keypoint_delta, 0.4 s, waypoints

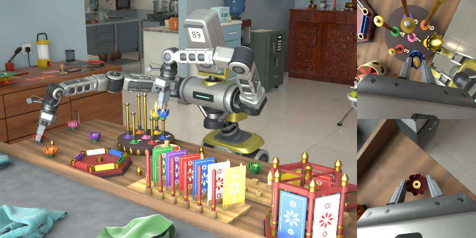R -604 649 1937, -39 91 -10, -26 0 97, 51. L -66 499 1879, -18 98 10, 50 0 86, 25. Base. Camera 680, 0 29 96, 100 1 0

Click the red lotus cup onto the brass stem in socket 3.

R501486500497500510502500491 L505465497499501500499501500 B500500500
